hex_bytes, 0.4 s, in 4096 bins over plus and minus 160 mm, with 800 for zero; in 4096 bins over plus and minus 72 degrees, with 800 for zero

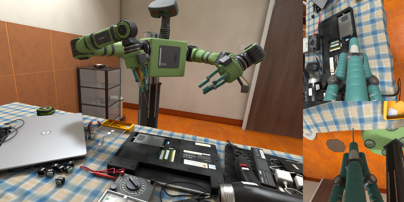R -27 140 686, 30 95 0, -95 30 -6, 13. L 218 122 663, -78 62 -8, 4 17 98, 24. Camera 340, 2 27 96, 100 -6 0

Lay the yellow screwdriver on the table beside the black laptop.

88E4289449418549BBFFF8008007FF800800800C3B
